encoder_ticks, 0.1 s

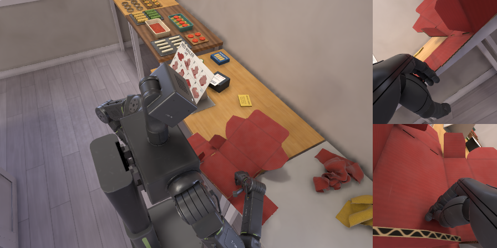R joints 17 40 -46 109 -121 55 145, 397 -86 832, 5 5 -100, 26 96 6, 0, tips 10 45 101, 17 33 102, 2 46 103, -11 42 102, -23 43 91. L joints -43 50 -45 125 -77 -60 106, 203 203 808, 43 2 -90, -90 -5 -43, 39, tips 13 -12 105, 17 -62 105, 4 -66 105, -11 -68 102, -23 -75 91. Torso joints 791. Base. Camera -66 -405 1884, 30 57 -77, 89 -46 1
2240,2502,1528,3293,673,2675,3702,0,10,45,101,17,33,102,2,46,103,-11,42,102,-23,43,91,1560,2622,1533,3475,1169,1361,3257,39,13,-12,105,17,-62,105,4,-66,105,-11,-68,102,-23,-75,91,791,0,0,2048

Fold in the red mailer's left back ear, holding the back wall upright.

2239,2498,1524,3285,669,2675,3701,0,18,74,80,16,21,94,4,35,99,-11,42,102,-23,43,91,1586,2641,1560,3479,1223,1384,3246,32,13,-16,105,17,-57,105,4,-61,105,-11,-63,102,-23,-70,91,791,0,0,2048
